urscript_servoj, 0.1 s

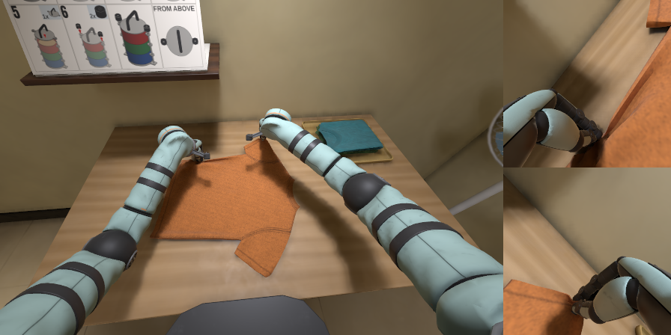R joints 65 21 -40 59 37 -67 63, 712 -107 829, 17 0 -99, 99 0 17, 0, tips 14 33 105, 18 41 105, 4 40 106. L joints 49 13 -14 73 36 -84 42, 646 138 793, 0 0 -100, -99 11 0, 0, tips 12 -39 103, 19 -37 104, 4 -38 105. Torso joints 216. Base. Head -5 42. Camera 159 -7 1332, 62 -7 -78, -9 -100 1
servoj([1.1282, 0.3715, -0.6946, 1.0263, 0.6376, -1.1658, 1.1013]) # right
rq_move(255) # right
set_thumb([0.014, 0.033, 0.105]) # right
set_index([0.018, 0.041, 0.105]) # right
set_middle([0.004, 0.040, 0.106]) # right
servoj([0.8475, 0.2315, -0.2449, 1.2682, 0.6300, -1.4640, 0.7395]) # left
rq_move(255) # left
set_thumb([0.012, -0.039, 0.103]) # left
set_index([0.019, -0.037, 0.104]) # left
set_middle([0.004, -0.038, 0.105]) # left
set_torso([0.216])
set_base([0.000, 0.000, 0.0000])
set_head([-0.0883, 0.7333])

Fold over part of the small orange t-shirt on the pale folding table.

servoj([1.1283, 0.3724, -0.6932, 1.0304, 0.6396, -1.1709, 1.1023]) # right
set_thumb([0.014, 0.045, 0.100]) # right
set_index([0.017, 0.035, 0.103]) # right
set_middle([0.004, 0.034, 0.103]) # right
servoj([0.8435, 0.2336, -0.2458, 1.2743, 0.6312, -1.4608, 0.7350]) # left
set_thumb([0.015, -0.053, 0.097]) # left
set_index([0.016, -0.028, 0.099]) # left
set_middle([0.004, -0.033, 0.102]) # left
